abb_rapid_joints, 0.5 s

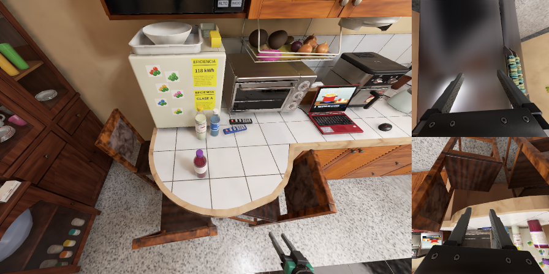R joints 54 -38 128 -149 55 142, 209 -316 912, 68 -23 -70, 40 91 10, 42. L joints 95 10 87 -31 -40 36, -128 713 965, -40 79 -45, -89 -46 -1, 80. Torso joints 378. Base. Camera 272 -25 1610, 59 -20 -78, -32 -95 0
T_ROB_R: MoveAbsJ [54.4,-37.9,127.9,-148.8,54.6,141.7], vmax, fine, tool0;
T_ROB_R: g_MoveTo 42.3;
T_ROB_L: MoveAbsJ [95.3,9.8,86.9,-31.1,-39.7,35.7], vmax, fine, tool0;
T_ROB_L: g_MoveTo 79.8;
Set_torso [378.4];
Set_base [0.0,0.0,0.0];

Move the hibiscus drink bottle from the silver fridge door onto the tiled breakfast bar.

Stop;
